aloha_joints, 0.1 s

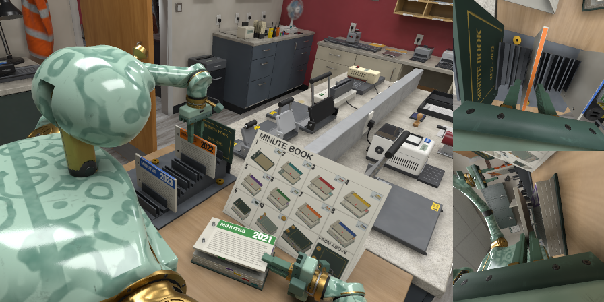R joints 73 31 -105 65 -27 90 -60, 439 -61 65, -38 92 -4, 2 -4 -100, 6. L joints 122 57 -119 86 -108 103 -85, 504 396 195, 0 0 -100, -98 -21 0, 32. Torso joints 367. Base. Camera -22 -406 715, 55 66 -51, 79 -60 8
[2.135, 1.001, -2.075, 1.508, -1.880, 1.797, -1.490, 0.29, 1.274, 0.549, -1.840, 1.134, -0.479, 1.563, -1.040, 0.06, 0.367, 0.000, 0.000, 0.000]

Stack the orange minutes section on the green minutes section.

[2.124, 1.004, -2.073, 1.512, -1.881, 1.784, -1.481, 0.29, 1.272, 0.549, -1.838, 1.134, -0.478, 1.567, -1.043, 0.00, 0.367, 0.000, 0.000, 0.000]
